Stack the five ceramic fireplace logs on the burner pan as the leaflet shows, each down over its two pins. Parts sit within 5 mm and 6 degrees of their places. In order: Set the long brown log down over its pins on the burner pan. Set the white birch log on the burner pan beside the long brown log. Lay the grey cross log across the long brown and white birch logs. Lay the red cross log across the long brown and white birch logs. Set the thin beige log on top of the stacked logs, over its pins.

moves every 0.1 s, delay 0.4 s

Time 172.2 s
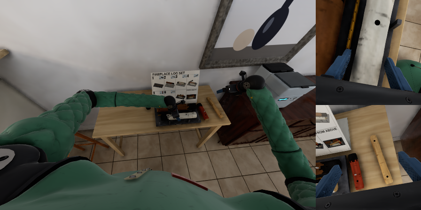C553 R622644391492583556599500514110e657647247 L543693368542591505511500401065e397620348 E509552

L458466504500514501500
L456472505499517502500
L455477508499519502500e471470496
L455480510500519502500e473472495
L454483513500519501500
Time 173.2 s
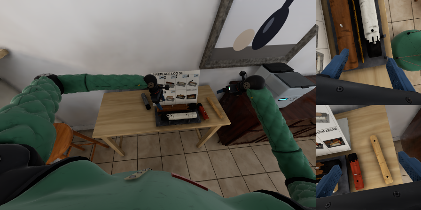C553 R623644391492583555599500514110e657647247 L507661373538592489471500404073e366592345 E509552

L462501529501519502500e500493502
L465506532501518502500e505494506
L468510535501518502500
L475516536501518501500
L483522537502519501500
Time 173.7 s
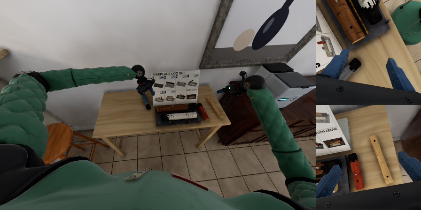C553 R623644391492583556599500514110e658647247 L484658386530593478440501420073e357585340 E509552

L492530535502518501500
L500536531502516501500
L505538523502513501500
L506536516502508501500
L505532509
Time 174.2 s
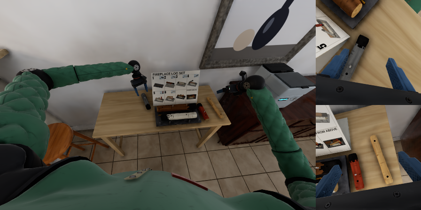C553 R623644391493583555599500514110e658647247 L469666405519594471417500445073e362584343 E509552

L503524503501501500500
L500515500
L499507499
hold
hold
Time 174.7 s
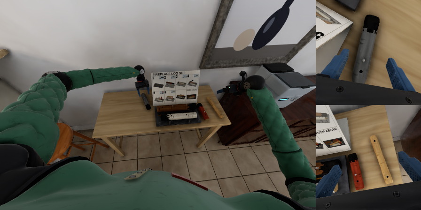C553 R623644390492583555599500514110e657647246 L470685416512594470408500462073e375593350 E509552

hold
hold
L500505499
L501513498e513506505
L501521497
L501523498
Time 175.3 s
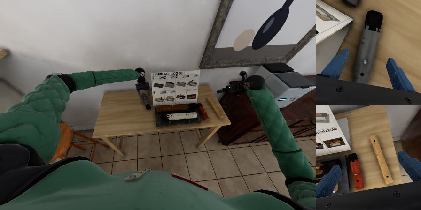C553 R623644391492583555599500514110e657647247 L470690417512595470407500462073e377595350 E509552

L500524498
L500521498
L499516498
L499509499
hold
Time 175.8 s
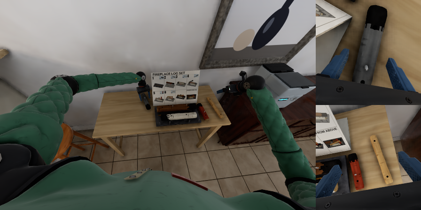C553 R623644391492583555599500514110e657647247 L471699416512595470407500462073e379598350 E509552

L500500499
L500499499500500500460
L499499499500500500460
L499498499500500500460
L499498499500500500460
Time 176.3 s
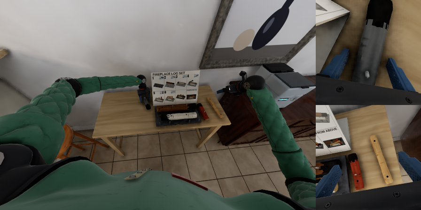C553 R623644391492583556599500514110e657647247 L471706416512595470407500462073e382602350 E509552

L500498499500500500490
L500498499500500500490
L499498499500500500490
L499498499
hold
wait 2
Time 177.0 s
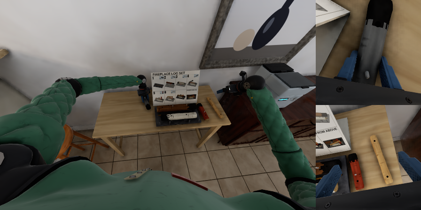C553 R623644391492583555599500514110e657647247 L471706416512595470407500462041e382602350 E509552

hold
L498489498
L495479496
L488469490
L482464483500498500500
L478463477500493500500
L476466473500487500500
L478471473499484499500
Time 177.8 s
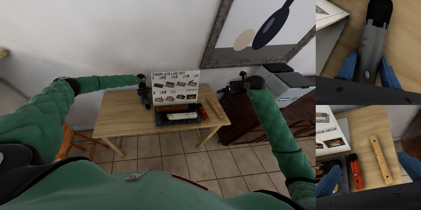C553 R623644390492583555599500514110e657647246 L470702415512595470407500462041e379600349 E509552

L482476474499482499500
L488481475499482500500
L490482475500481500500
L493483473500481500500e479491483
L495484471500481500500e480491483
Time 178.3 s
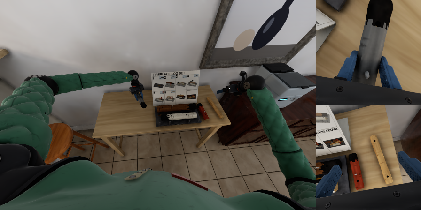C553 R623644391492583556599500514110e658647247 L460685404517595473415500447041e360591340 E509552

L500486471500482499500e485495485
L504487471499482499500
L508489472499482500500
L513491472500482500500
L516492473500482500500
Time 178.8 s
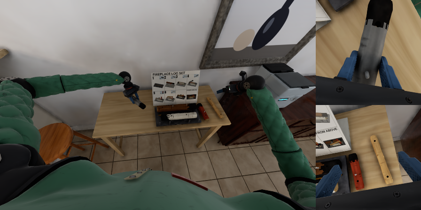C553 R623644391492583556599500514110e658647247 L456676390525595480438500422041e345585328 E509552

L519492475500482500500
L521493476500481500500
L522495477500482499500
L524496479500482499500
L526496480500482500500e511510510
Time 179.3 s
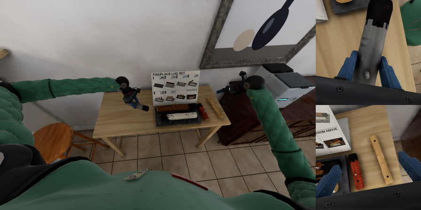C553 R623644391493583556599500514110e658647247 L461671376530595490468500405041e339584320 E509552

L527497483500482500500e514511513
L528497485500481500500
L528497487500482500500
L530497488500482499500
L530498491500481499500
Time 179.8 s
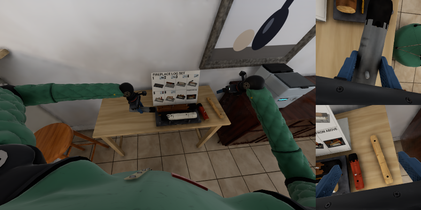C553 R623644391493583556599500514110e658647248 L473669365532595501502500400041e341588321 E509552

L530498495500481500500
L531498498500482500500
L531499502500482500500e534521520
L530499506500482500500e535519520
L529499509500482500500e536519518
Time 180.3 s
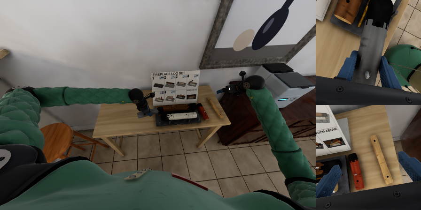C553 R623644391493583555599500514110e658647248 L489669359531594512536500407041e350597328 E509552

L529499512501481500500e537519517
L527500515501481500500
L529503519500482500500
L530505523500484500500
L527510524501488500500
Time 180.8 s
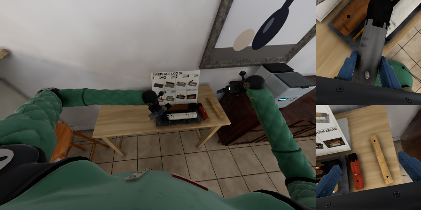C553 R623644391493583555599500514110e657647248 L506669361525595521565500424041e367608337 E509552

L522514521501492499500
L514516514
L506514507
L501508502500500500500
L499502500
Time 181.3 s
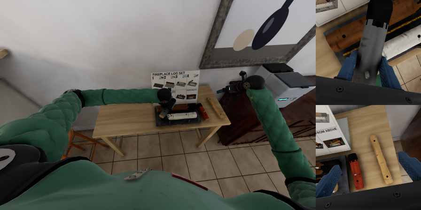C553 R623644391492583555599500514110e657647247 L521672372517595527585500447041e386618345 E509552

hold
hold
L499501499
L499504498
L499506498
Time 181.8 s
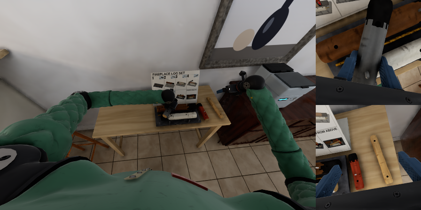C553 R623644391492583556599500514110e657647247 L525679377516595528587500450041e391621345 E509552

L499506499e503501501
L498507499e503501501
L498507499e503502500
L499506499
L499505499
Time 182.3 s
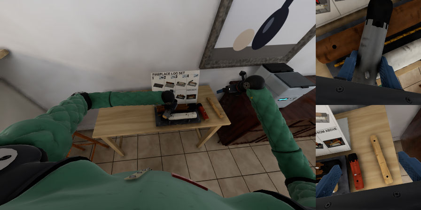C553 R623644391492583555599500514110e657647247 L525681377516595528587500450041e391622344 E509552

L499504499
L499502499
L499500499
L499499499
hold
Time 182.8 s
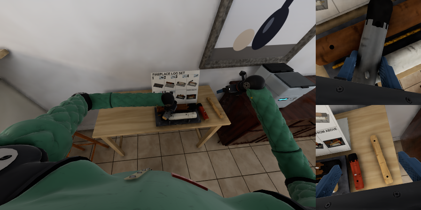C553 R623644391492583556599500514110e657647247 L525686377516595528587500450041e391623344 E509552

hold
L499499499501500500516
hold
hold
hold
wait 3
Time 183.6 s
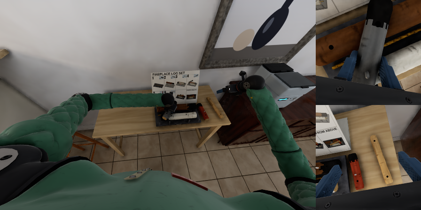C553 R623644391492583556599500514110e657647247 L525686377516595528587500450041e392623344 E509552

hold
R501498496 L499493499
R506497490 L499483499
R513496482499501500500 L501471500
R520495475499503500500 L503459500
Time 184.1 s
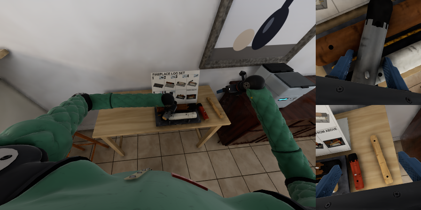C553 R623644391492583556599500514110e657647247 L525686377516594529587500450057e392624344 E509552

R525495469498504500500 L515462500500497500500
R530494464497505499500 L534475502501493500500e540499517
R533495461497506499500e512488469 L549489504501489499500e556507516
R533496461497506500500e511489467 L554496505502486499500
R532495461496506500500e511487467 L555500505503484499500
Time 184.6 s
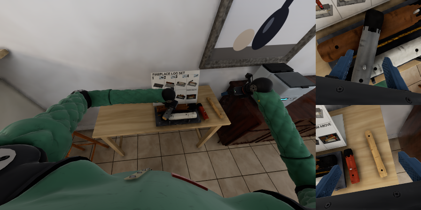C553 R630643383494584555599500511110e661644240 L526673377516594529587500451057e392620346 E509552

R531493462496506500500e510486469 L553500504504484499500
R526493465497505500500e506489472 L551500504504484499500
R522494469498504499500 L553502504504483499500
R518496476498503499500 L553504504504483499500e568490507
R513497483 L552507504504484499500e568472514
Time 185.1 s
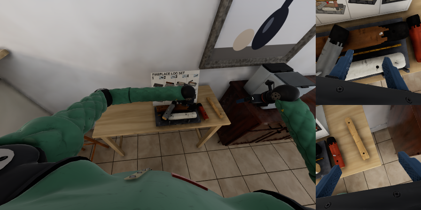C553 R647642363500587550600500500110e668637220 L553669380510593535596500473057e418624353 E509552

R508497490 L551510506504484500500e569476506
R503497495500500500500 L548516504503485500500e568483497
R499497498 L541522502502487500500e560491491
L529526502502491499500
L517528500501495499500
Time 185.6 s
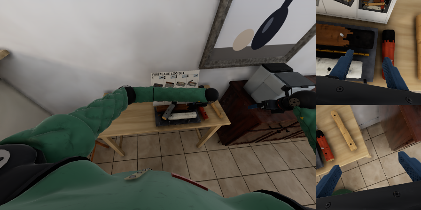C553 R658640351503588547600500495110e670632207 L582672384498590543600500503057e452621358 E509552

L506523500
L501516500
hold
hold
hold
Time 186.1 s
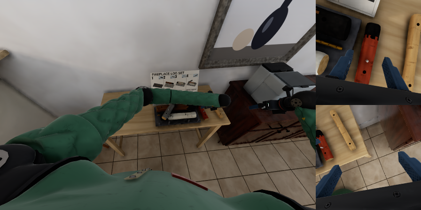C553 R658640350503588547600500495110e669632205 L598686385490589544598500521057e477618354 E509552

hold
hold
R497498499
R496498500
hold
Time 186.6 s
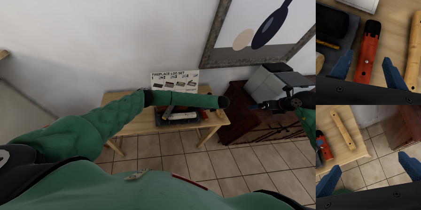C553 R658640350503588547600500495110e669632205 L599689386491589544598500521057e478620352 E509552

hold
L500500498
L500505496
L501512494500501500500
L501520494e513496497
L501524494501501500500e514494498
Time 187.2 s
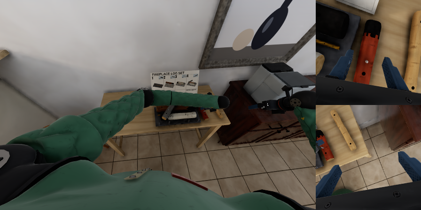C553 R657640350503588547600500495110e669632206 L599689386491589544598500521057e478620352 E509552

L500522497e512501495
L499521497
L499514499
L498509499
L499503499
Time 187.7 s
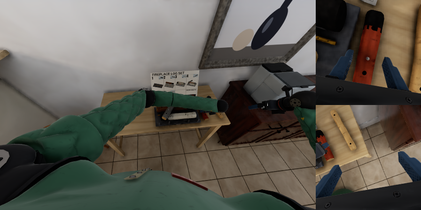C553 R657640350503588547600500495110e669632206 L600698384491589545598500520057e481620351 E509552

hold
hold
L499498499500501500460
L499498499500501500460
L499498499500500500460
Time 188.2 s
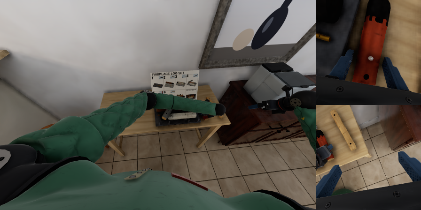C553 R657640350503588547600500495110e669632206 L599705383491589545598500520057e482622349 E509552

L499498499500499500460
L499498499500500500490
L499498499500500500490
L498498499500500499490
hold
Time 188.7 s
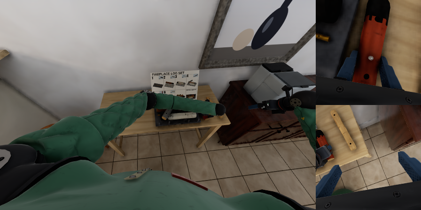C553 R657640350503588547600500495110e669632206 L600705383491589545598500519041e482622349 E509552

L499498500500500500500
hold
hold
hold
L498488499
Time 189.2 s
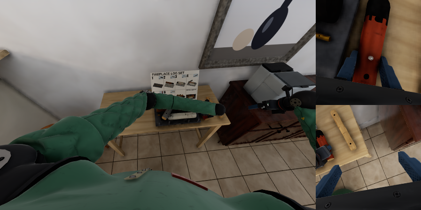C553 R657640350503588547600500495110e669632206 L599705383492589545598500519041e482623350 E509552

L497477499
L495467500500503500500
L493463501500507500500
L495468501500512500500
L496477501500516500500
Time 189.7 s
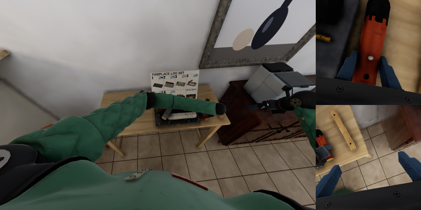C553 R657640350503588547600500495110e669632206 L599702383491589545598500519041e482622350 E509552

L497484500500519500500
L497486501500519500500
L497488500500518500500
L497488500500518500500
L496488499500519500500
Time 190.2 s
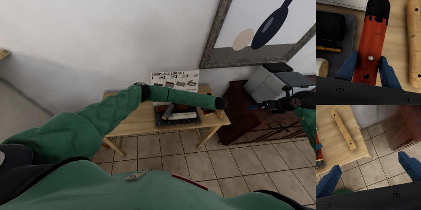C553 R657640350503588547600500495110e670632206 L597688384501589545600500499041e474614357 E509552

L496488500500519500500
L496488500500519500500
L496488499500519500500e489486507
L495488499500519499500e489484508
L495489499500519499500e489487507
